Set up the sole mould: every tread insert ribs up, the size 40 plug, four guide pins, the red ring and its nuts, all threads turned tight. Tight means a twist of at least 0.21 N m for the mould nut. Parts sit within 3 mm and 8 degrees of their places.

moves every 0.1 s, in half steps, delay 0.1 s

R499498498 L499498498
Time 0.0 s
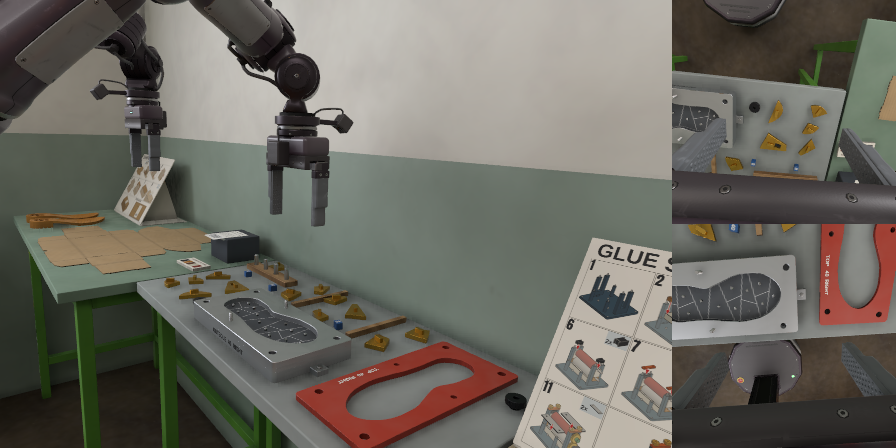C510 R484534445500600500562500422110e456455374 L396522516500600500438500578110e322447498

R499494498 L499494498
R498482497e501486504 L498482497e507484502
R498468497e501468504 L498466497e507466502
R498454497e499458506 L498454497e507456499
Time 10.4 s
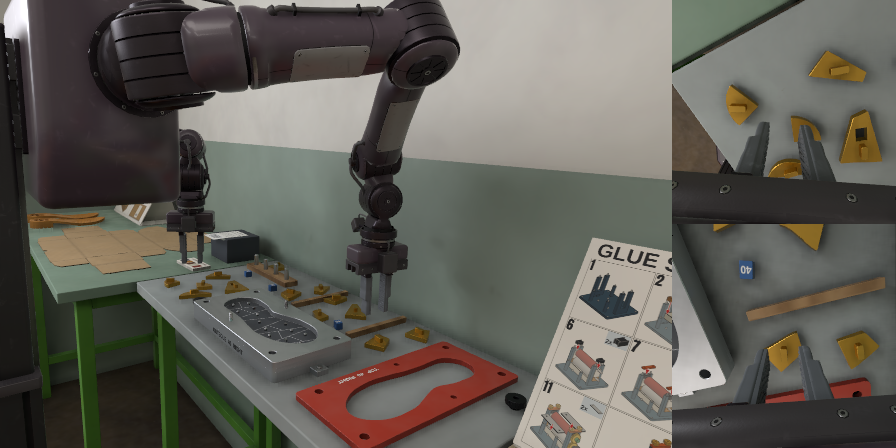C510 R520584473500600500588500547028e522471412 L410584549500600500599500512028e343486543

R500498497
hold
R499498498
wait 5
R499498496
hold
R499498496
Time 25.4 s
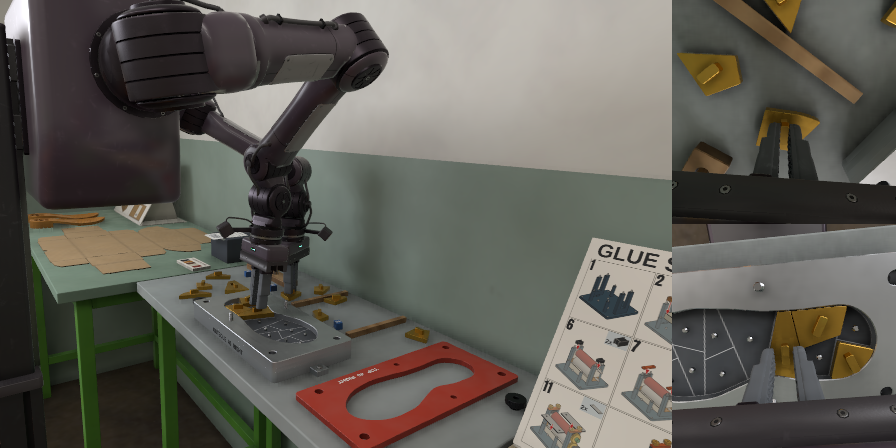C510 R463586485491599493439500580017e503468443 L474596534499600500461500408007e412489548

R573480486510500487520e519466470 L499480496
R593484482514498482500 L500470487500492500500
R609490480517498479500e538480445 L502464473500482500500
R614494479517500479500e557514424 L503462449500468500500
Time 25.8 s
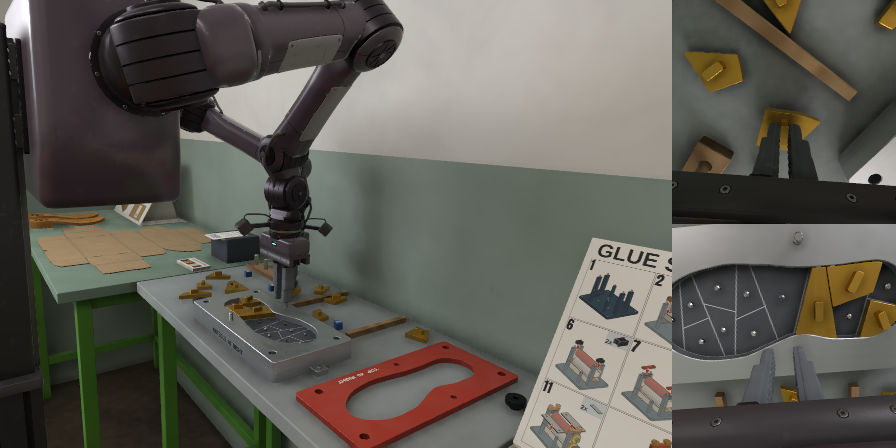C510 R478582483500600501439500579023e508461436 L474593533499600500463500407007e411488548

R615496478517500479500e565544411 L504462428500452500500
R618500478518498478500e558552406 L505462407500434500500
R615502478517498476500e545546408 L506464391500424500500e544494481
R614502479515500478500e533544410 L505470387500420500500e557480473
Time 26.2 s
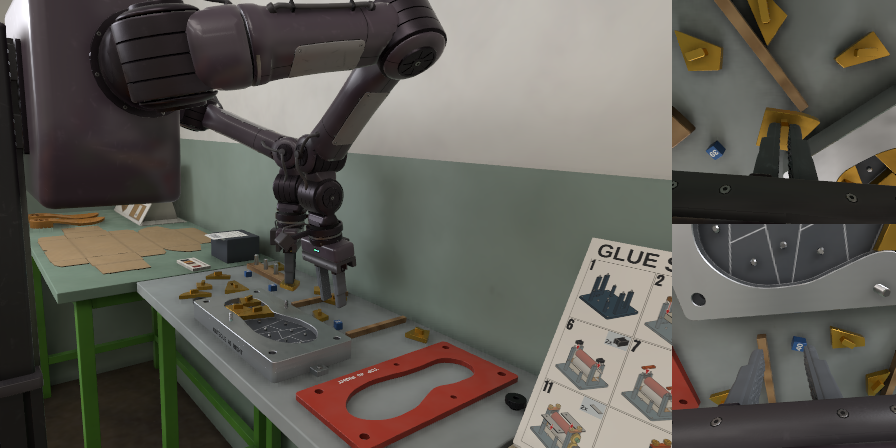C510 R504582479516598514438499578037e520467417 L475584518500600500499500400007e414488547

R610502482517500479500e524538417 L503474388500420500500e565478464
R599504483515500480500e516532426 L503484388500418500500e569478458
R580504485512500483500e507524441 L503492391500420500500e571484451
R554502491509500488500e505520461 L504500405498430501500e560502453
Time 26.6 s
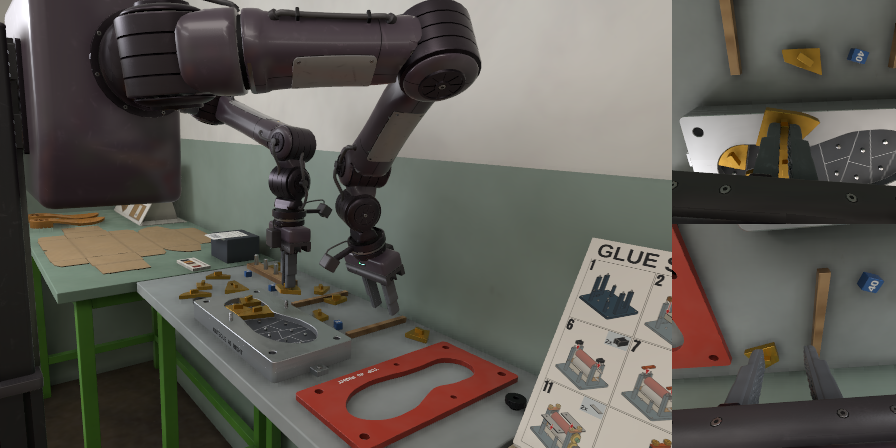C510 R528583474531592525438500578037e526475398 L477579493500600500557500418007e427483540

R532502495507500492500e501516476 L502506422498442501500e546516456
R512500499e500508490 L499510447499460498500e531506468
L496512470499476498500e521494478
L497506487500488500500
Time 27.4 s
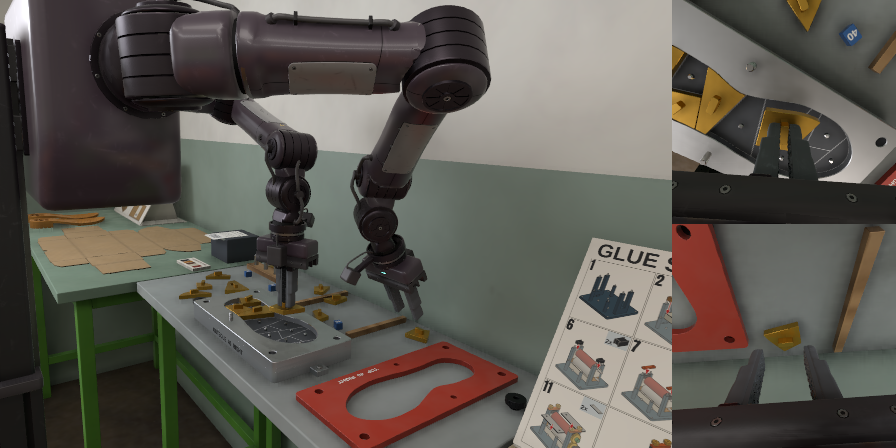C510 R537583473536588530438500578037e526478391 L478582474500600500589500454007e439483529

hold
R497498502 L497498502
R494498505 L495498504
hold
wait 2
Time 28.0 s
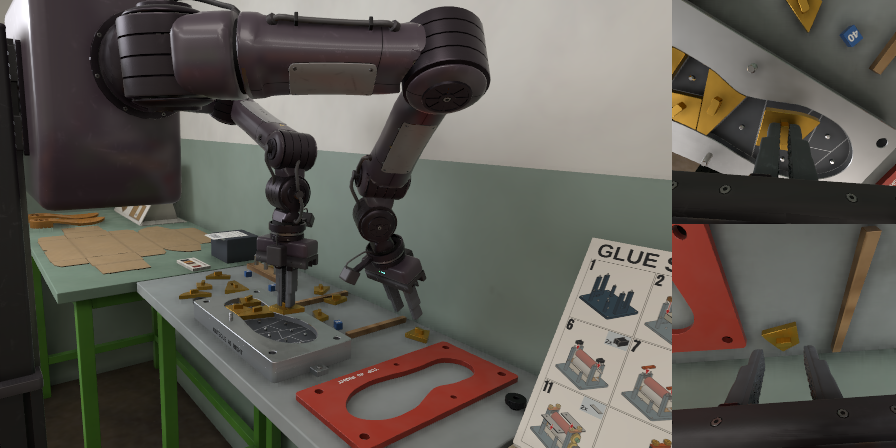C510 R537583473536588530438500578037e526478392 L477582474500600500589500454007e439483529

R511508511500498500500 L497504500
R527518522 L496512501
R533528525 L496520501
R529532523499500498500 L496522501
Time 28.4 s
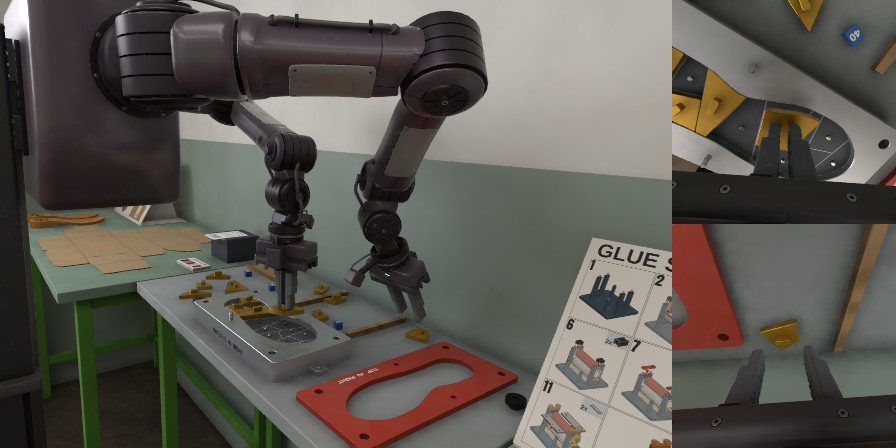C510 R540585476536588530437500578037e526480394 L477583474500600500589500454007e439484529

R518532516 L496522501
R506528508 L496518501502498499500
R500520500 L497512500
R497512500500498500463 L497508500500500500510
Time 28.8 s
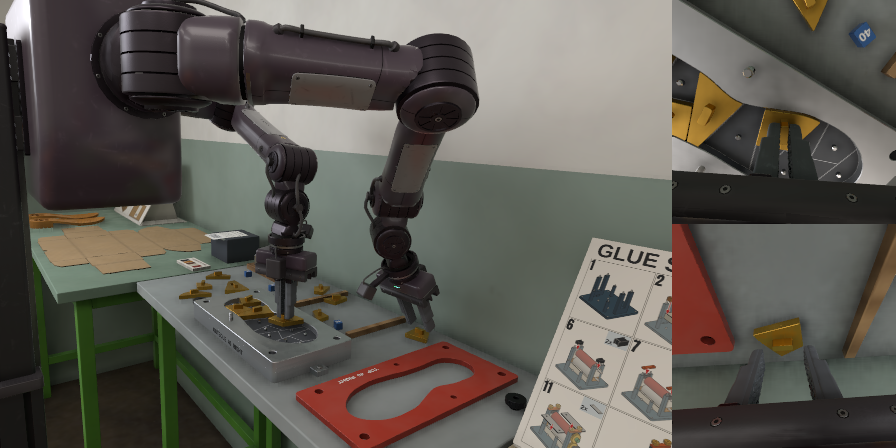C510 R545593479536588529437500578037e526484399 L477589474500600500589500454007e439487528

L497506500
hold
hold
hold
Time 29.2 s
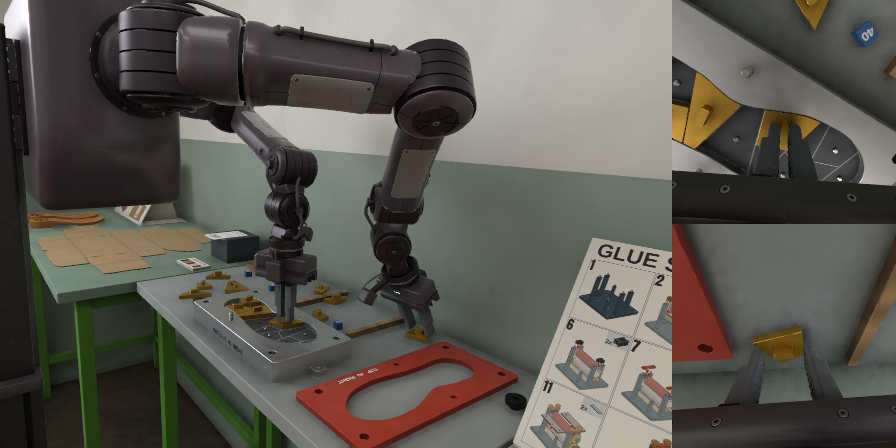C510 R545595479536588529436500577037e526485400 L477589474500600500589500454007e439488528

hold
hold
hold
L498498501
R497492500 L498490501
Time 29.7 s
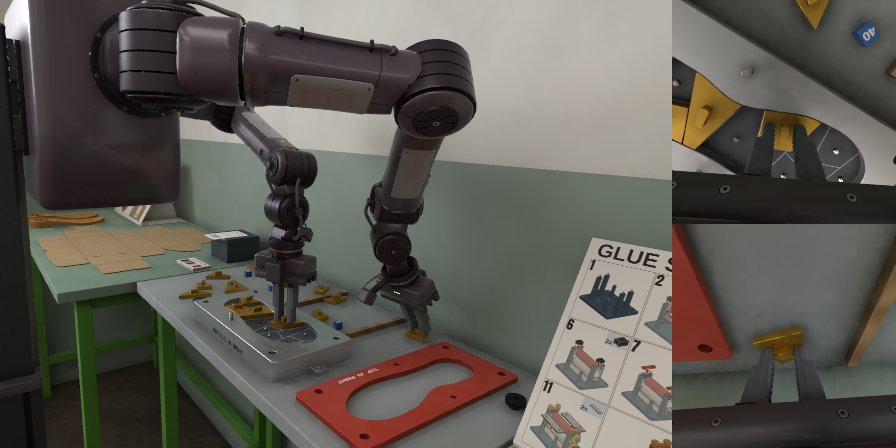C510 R545595479536588529436500577019e526485400 L477590474500600500589500454017e439488528

R497486500500502500500 L497482502
R490478497501508502500 L492476509500496500500
R478474495501514504500 L483476521500492500500
R461472490499526511500 L471476541500484500500
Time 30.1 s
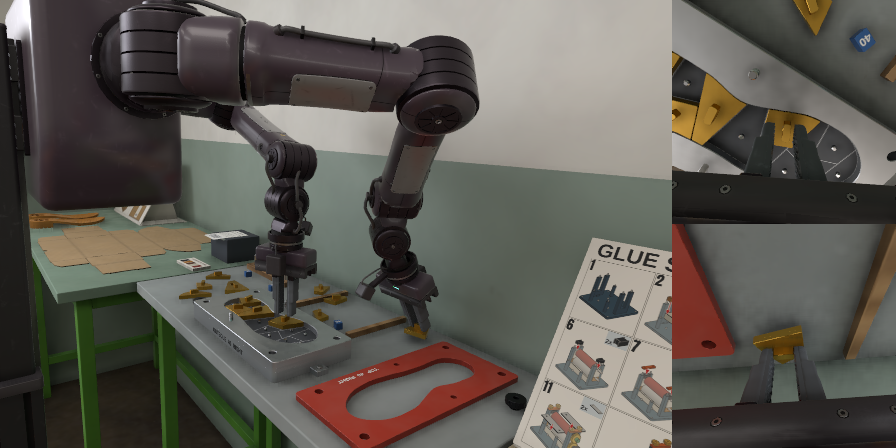C510 R543592479536589528440499580019e526484399 L476586476500600500590500456017e438486529

R444472488498540517500 L462480561500476500511
R428476483496554518500e496504531 L452484578500468500500e431482557
R417478479495562519500e492506542 L444488590500464500500e417482560
R413480477494566518500e490512546 L443492596500462500500e408490558
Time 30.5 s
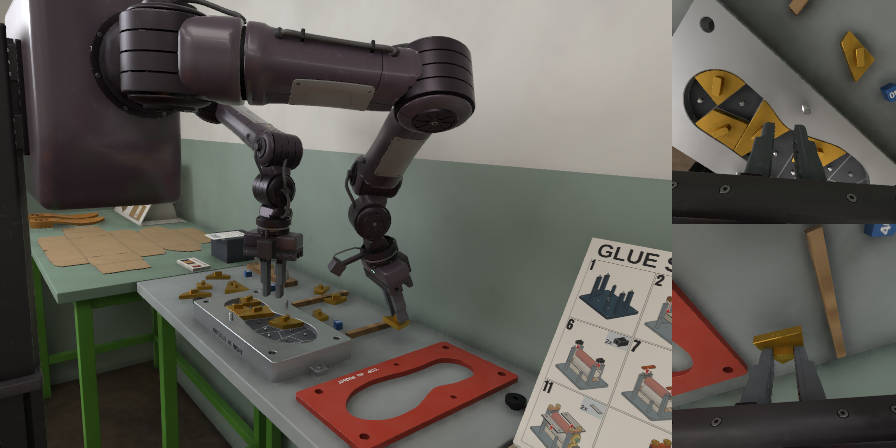C510 R531587476532593516470494595019e525484401 L468582490500600500597500475017e427483540

R411482474494570515500e486504557 L443496596500462500500e400492551
R412484475493570511500e482484570 L442500594500462500500e400492541
R413486474491570507500e477472577 L442502594500462500500
R413488474488570504500e468466582 L444502593500462500500e446496512
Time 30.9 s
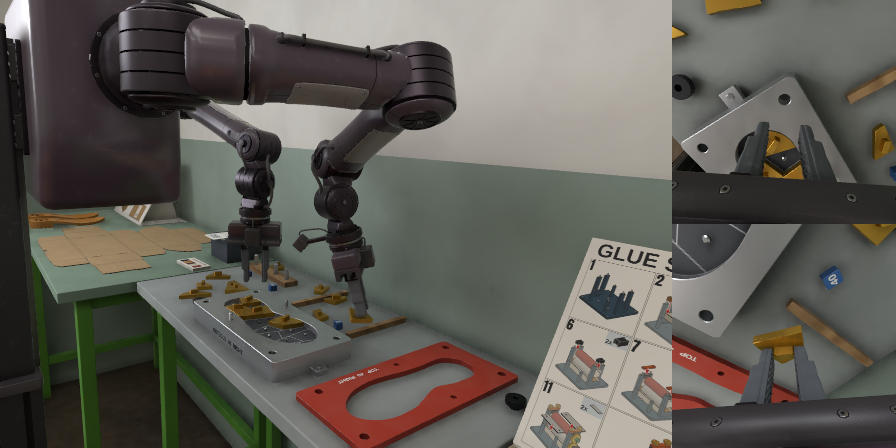C510 R512583471526597496522498598019e523483412 L455582512500600500600500505028e405480551

R412490473488570501500e462464581 L445504592501464502500e410502515
R412492473488570497500e458470576 L452504581500468497500e412510508
R413492474488568494500e451474574 L458504566500472500500
R415494473485568491500e449478568 L472502545500482500500
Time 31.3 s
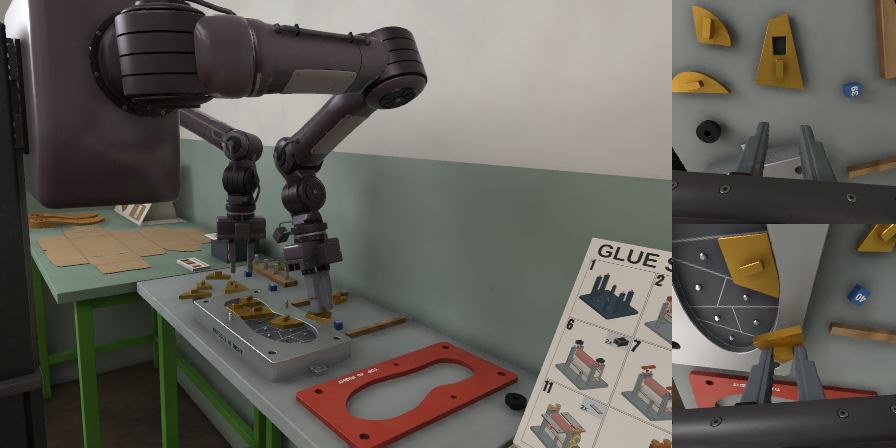C510 R493581466519595476568505573019e516476429 L444583531500600499595500531028e384480554

R418496473484566490500e447484565 L484502525503490500500
R426498474484558487500e446490558 L493502508
R440498479487548487500e452488546 L500498500500498500500
R458500485491534492500e465496530
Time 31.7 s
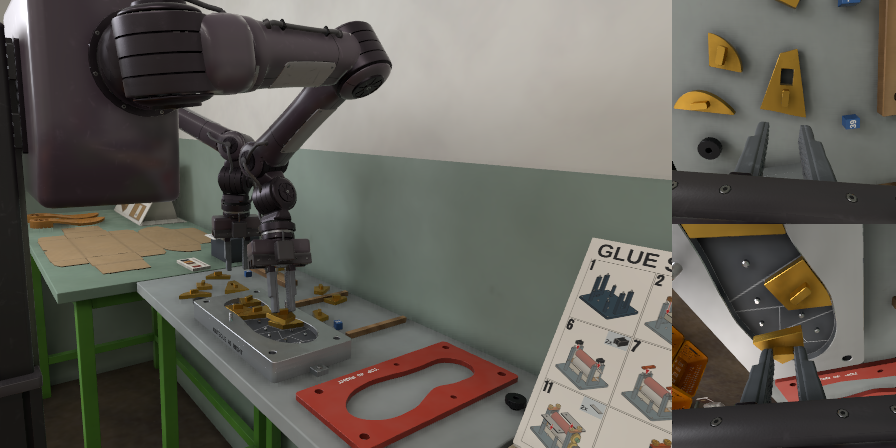C510 R476581461512590459594503534019e504472443 L441584537500600500593500537028e378480554

R474498493496520495500e482496516
R488500494498508497500
hold
hold
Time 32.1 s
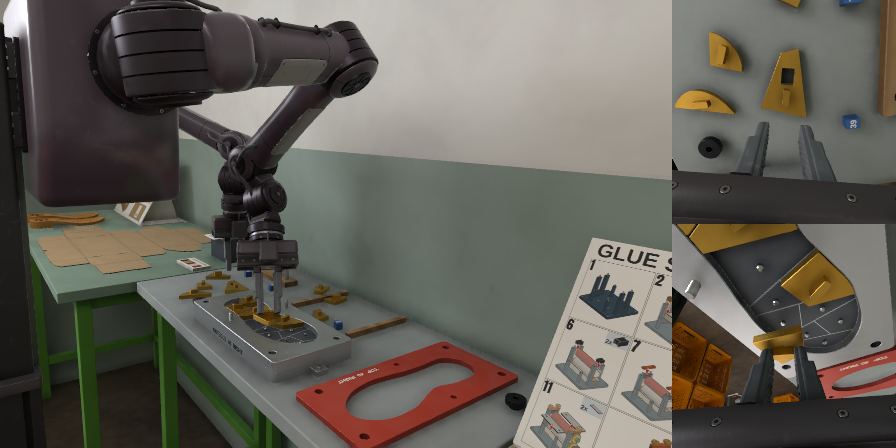C510 R471581459510588454598500521019e500471447 L441583537500600500593500538028e378480554

hold
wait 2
R501498494 L502498496
R502498493 L503498495
hold
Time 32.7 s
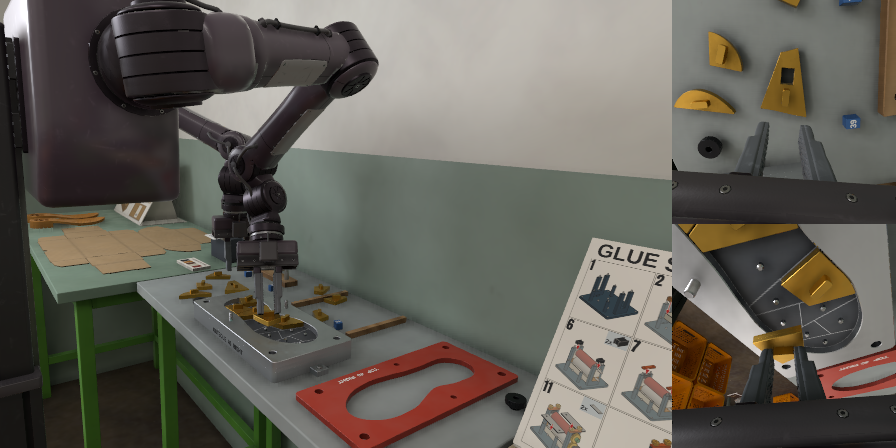C510 R471581459510588454598500522019e500471447 L441583537500600500593500538028e378480554

hold
hold
R500506497 L495508507
R500514497500502500500 L490520516
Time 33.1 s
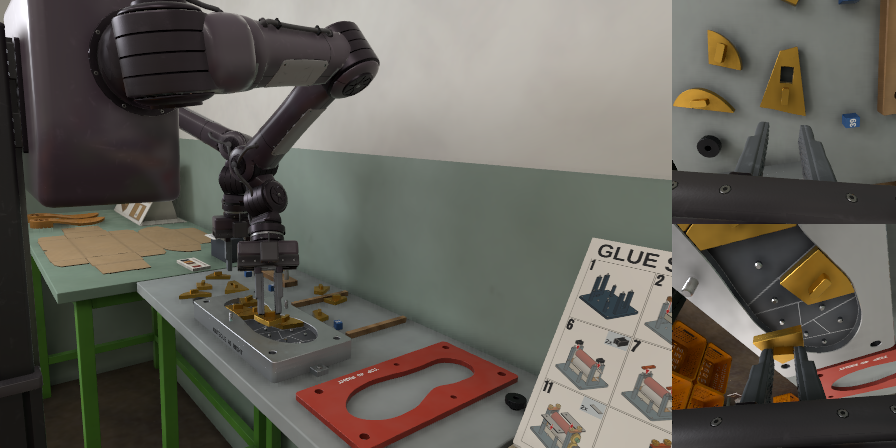C510 R472581459510588454598500522019e500471447 L442584537500600500593500538028e379480554

R499520498 L489530519
R499522498 L491536517
R499522496 L493536511
R500520497 L497532502
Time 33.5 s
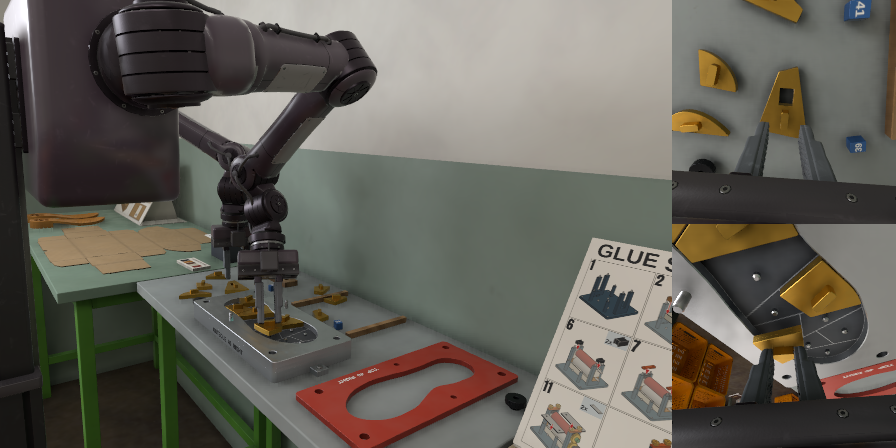C510 R472586459510588454598500521019e499475448 L439591541500600500593500538028e378482554

R500514497 L500522497
R499510496500500500510 L499514498503500500472
R500504497502500499509
L500500497500500500500
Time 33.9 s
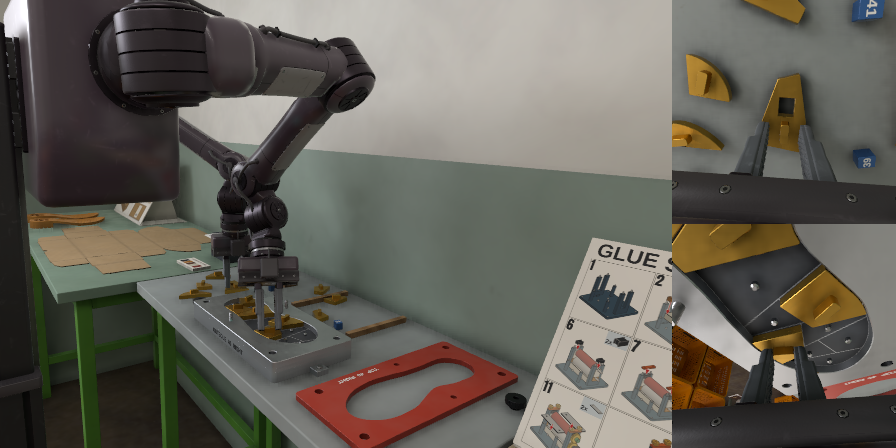C510 R472588459510588453598500521019e499477449 L439596542500600500593500538028e379484554

hold
hold
R498504497
hold
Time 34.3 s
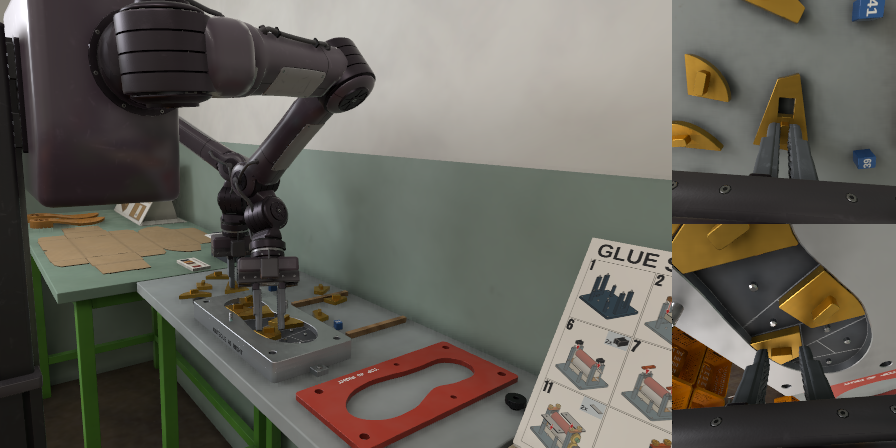C510 R472588459510588454598500521028e499477449 L439596542500600500593500538007e379485554

hold
R498502497
R498494497 L500490497
R499484496501500502500 L499480496
R510476490504502502500 L503470488500506500500
R521476481508502501500 L507464474500514500500
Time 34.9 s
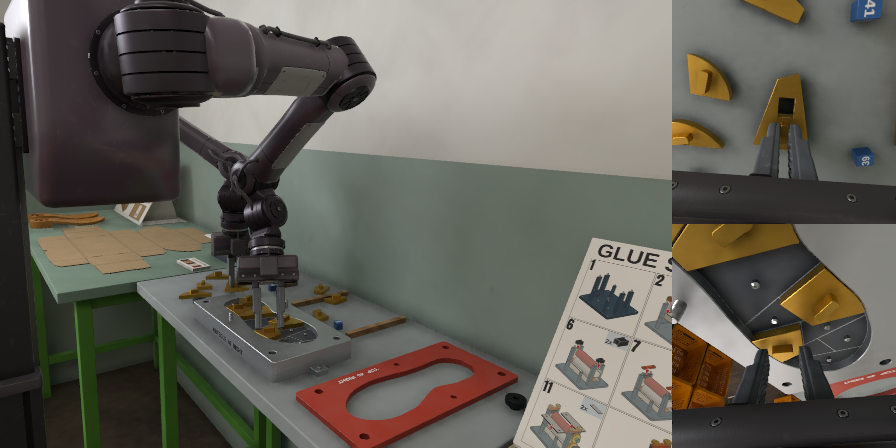C510 R472587459510588454598500521028e499476448 L439594541500600500593500538007e379484554

R542478469514502502500e546464448 L516460452502524499500
R562480459520502502500e560456424 L524460433502536499500
R582484446527504505500e573456389 L530464412501546502500
R594486436531506506500 L535468399501554502500
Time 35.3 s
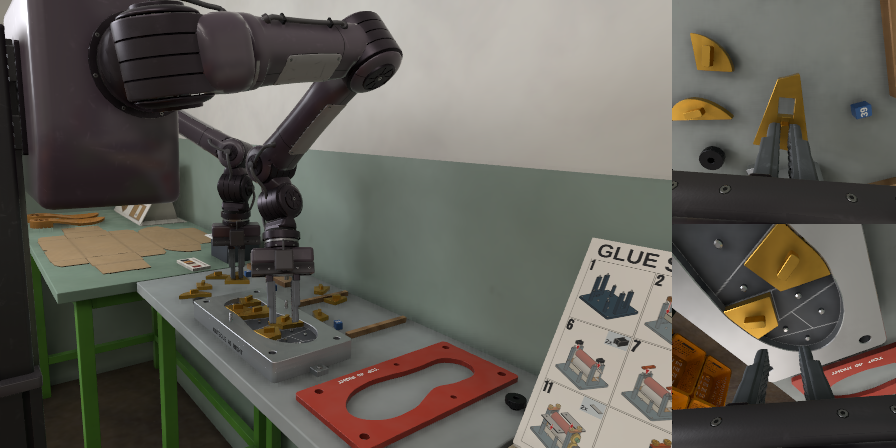C510 R480582453508593463598499519028e510468436 L442587532501600500598499520007e382482555

R598488433533506507500 L535476393500558500500e585492491
R596488437532506505500 L534480394500558500500e594492484
R580490447528506506500e521504330 L531486394500558500500e600498475
R564492455524504504500e506530343 L532492396500558500500e602502465
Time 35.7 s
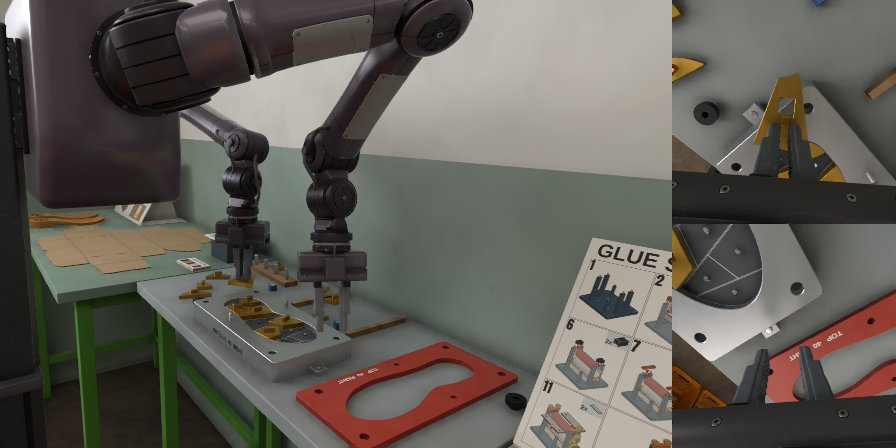C510 R502580440502599487599500515028e523460400 L450581510500600501597500477007e400480552

R545494467517502502500e496532386 L532496396497558500500e603504457
R528496480508502501500e494522438 L532500398497556500500e597506449
R514498492 L529502411499550498500
R502498499 L523504429500540500500
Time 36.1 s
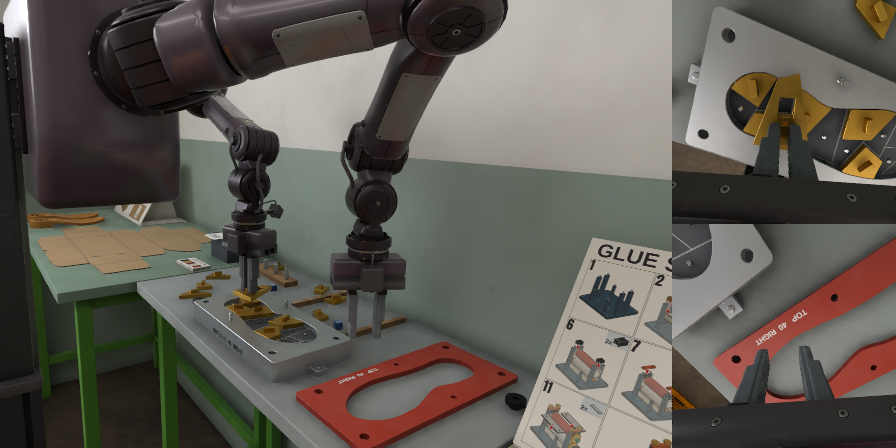C510 R513579432499600500599501513028e523466373 L458581486500600500578500437007e423480543

L514502453500528500500
L506502472499516498500
L502500486499508498500
hold
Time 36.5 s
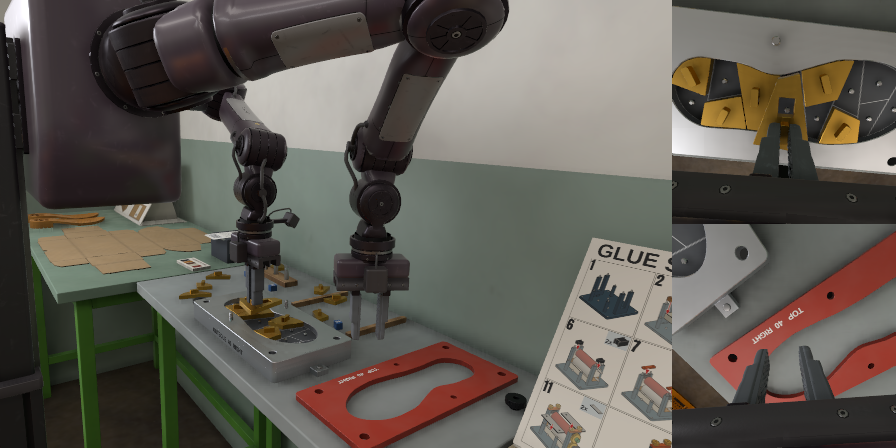C510 R514579432500600500599500512028e523466373 L462582474500600500561500421007e433482535

hold
hold
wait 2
R494498502 L495498504
hold
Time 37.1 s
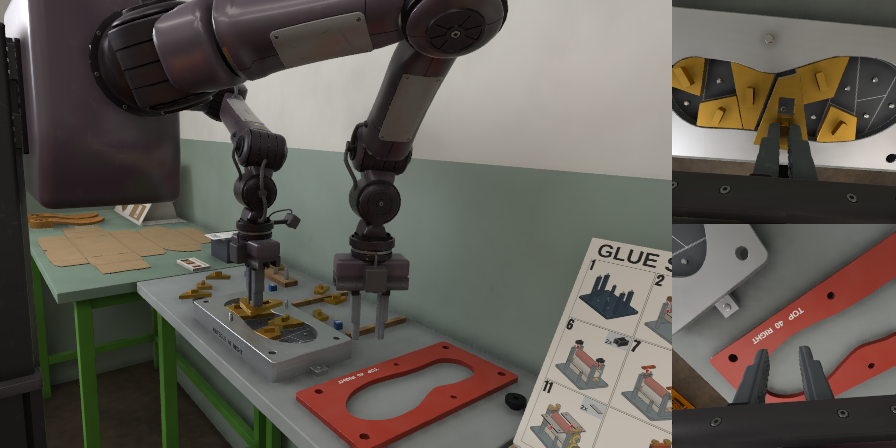C510 R514579432500600500599500512028e523466373 L462582474500600500560500420007e434482534

hold
hold
hold
L497506500
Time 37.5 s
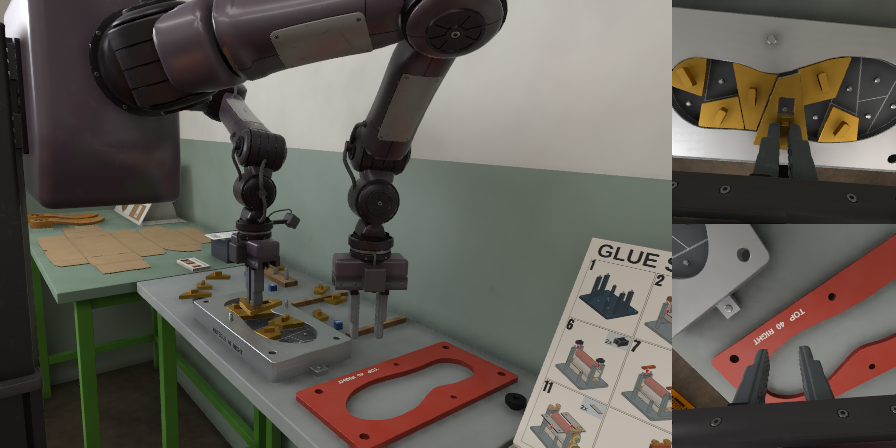C510 R513578432500600500599500512028e523466373 L462582474500600500560500420007e433482535

L497514500
L497518500
L497520500502502499500
L497520500
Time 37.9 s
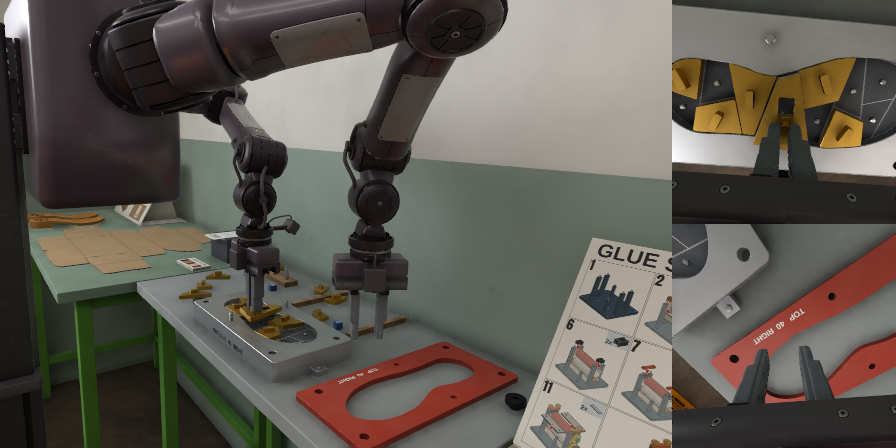C510 R513578432500600500599500512028e523466373 L462585474500600500560500420007e434484534

L497518500
L497514502
L498510501500500500510
L497504500
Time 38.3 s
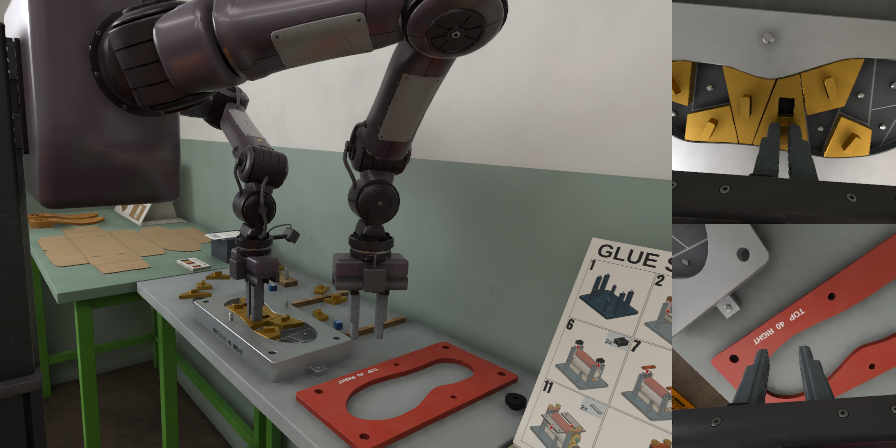C510 R513578432500600500599500512028e523466373 L462589474500600500560500420007e434486533

L497504500
hold
R498500501 L497500500
R496500511 L499492498
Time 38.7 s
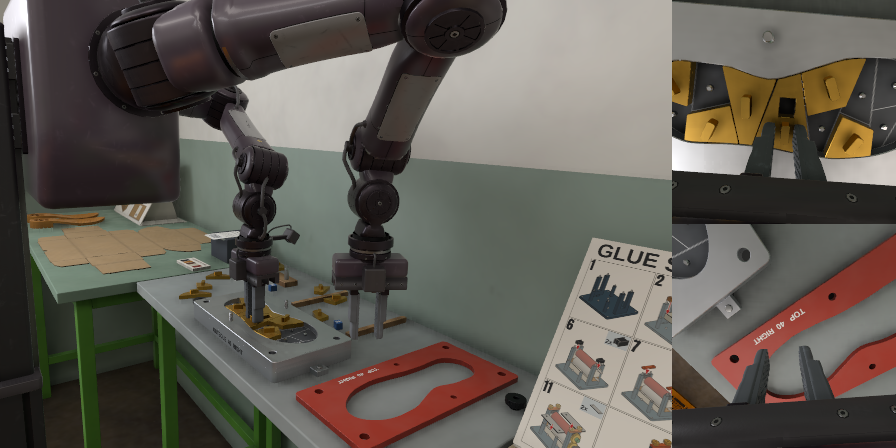C510 R513579432500600500599500512028e523466373 L462590474500600500560500420017e434487533

R491500525e507512522 L498482501
R484502548e512526541 L490476510500496500500
R477504571500502500500e516532562 L480478523500488500500
R470504595 L468480543500480500500
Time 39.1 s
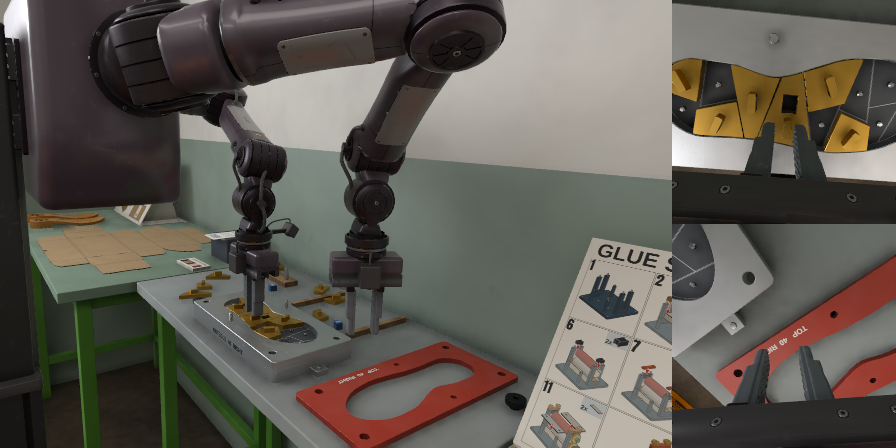C510 R511579440499600500599501512028e524469378 L461586476500600500562500421017e433485535

R466504608502502499500 L456484563500470500511
R464504613 L443490583500462500500
R464504613500502500500e482514616 L433492596500456500500e388482561
R466506611e474514615 L430492599500452500500e376484550
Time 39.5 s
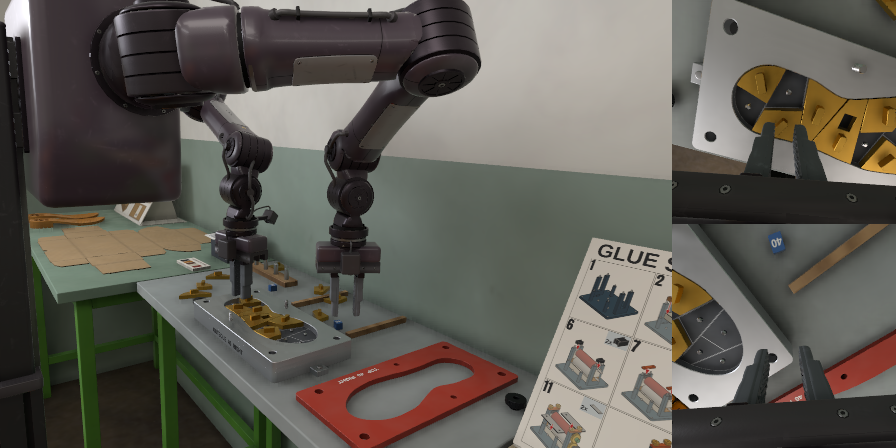C510 R505581464500600500599500511028e525473400 L451583491500600500579500439017e419482545

R467506613502502499500e466518608 L429494597500452500500e367490539
R468506612e457520603 L430498596500452500500e362492525
R468506607502502499500e450520598 L432500597500452500500e363496511
R472502594 L432500597500454500500e368498497
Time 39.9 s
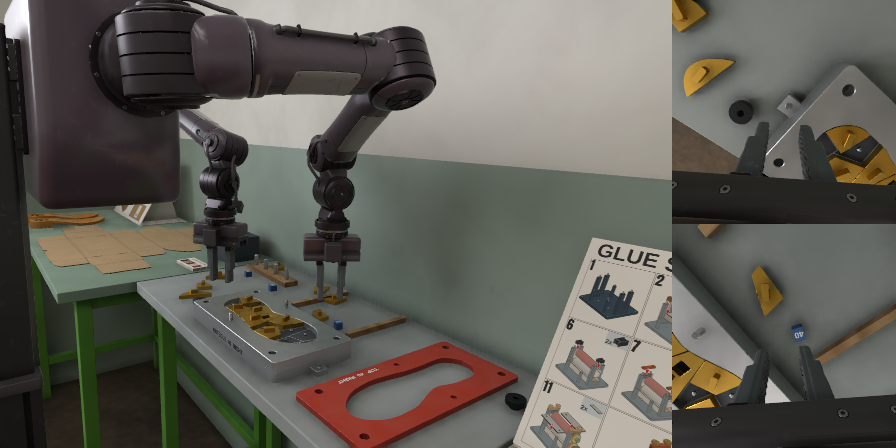C510 R498583490500600500600500509028e518477425 L436582514500600500596500472028e389479554

R477504577 L435502595501454502500
R485502552503502500500 L442502581501458502500
R491500527 L452502566501466502500
R497500510 L468500546503476500500
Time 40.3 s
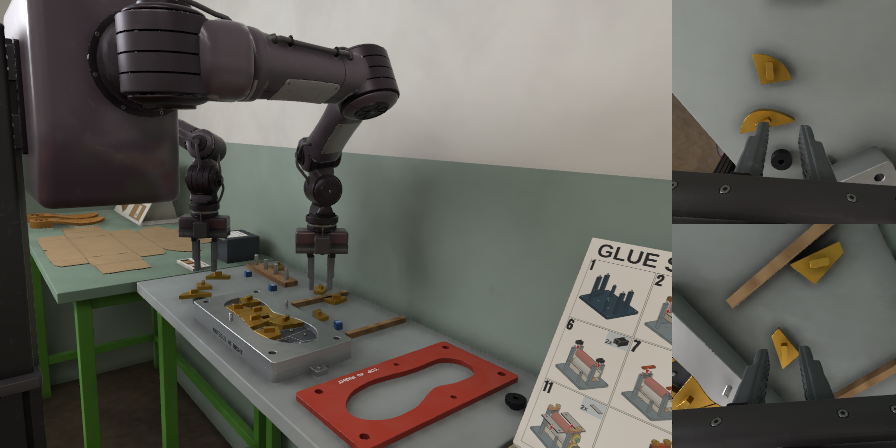C510 R493583505500600500600500508028e508480439 L422583534500600500600500505028e361480551

L481500528502486499500
R502500496500500500500 L491500512500494500500
hold
hold
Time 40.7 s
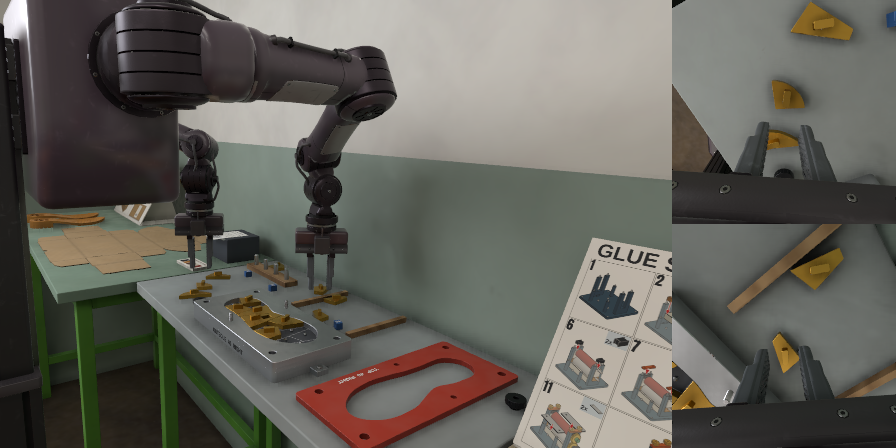C510 R493584506500600500600500508028e507481440 L419584539500600500599500515028e353481549

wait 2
L499498496
R502498496 L501498494
R503498495 L502498493
hold
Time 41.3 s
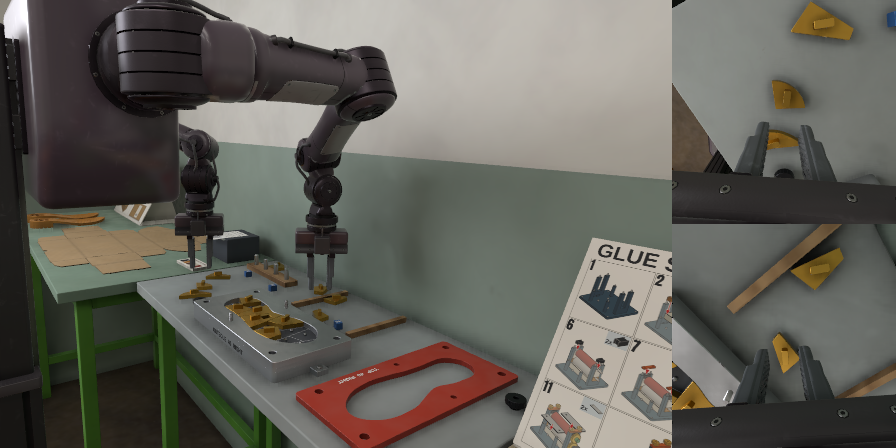C510 R493584506500600500600500508028e507481440 L419584539500600500599500514028e354481549

hold
hold
L496508508
L495520519500502500500
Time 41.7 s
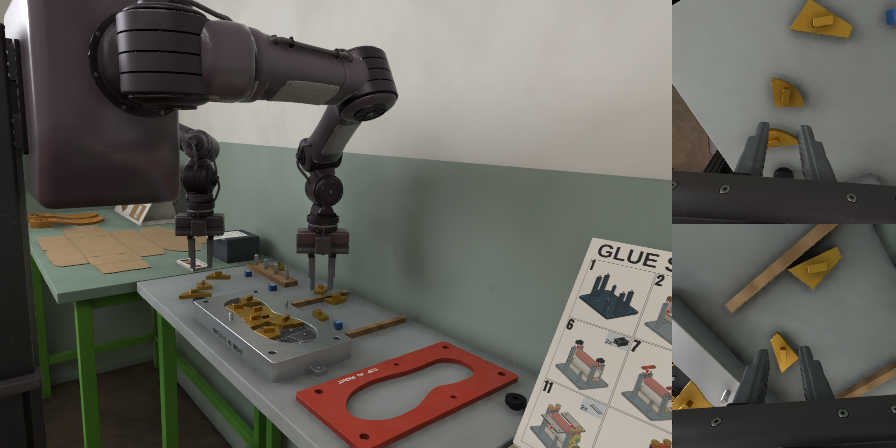C510 R493584506500600500600500508028e507481440 L419584539500600500599500514028e354481549

L496530521500504500500
L498534520
L497534512
L498530504
